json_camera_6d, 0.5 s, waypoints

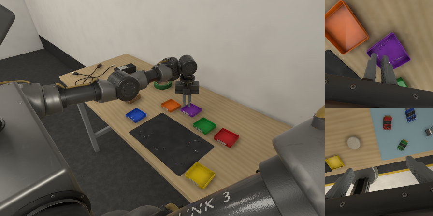R 350 113 406, 6 80 59, 66 41 -63, 110. L 121 -22 1010, 5 81 59, 99 3 -13, 11. Camera 633, -6 -80 -59
{"right": {"position": [0.350, 0.113, 0.406], "rotation": [0.749, -0.426, 0.508, 0.661, 0.414, -0.626], "gripper": 0.110}, "left": {"position": [0.121, -0.022, 1.010], "rotation": [0.126, -0.588, 0.799, 0.991, 0.034, -0.131], "gripper": 0.011}}

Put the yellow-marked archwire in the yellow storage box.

{"right": {"position": [0.350, 0.113, 0.406], "rotation": [0.749, -0.426, 0.508, 0.661, 0.414, -0.626], "gripper": 0.110}, "left": {"position": [0.124, 0.006, 1.030], "rotation": [0.130, -0.589, 0.798, 0.990, 0.032, -0.138], "gripper": 0.011}}
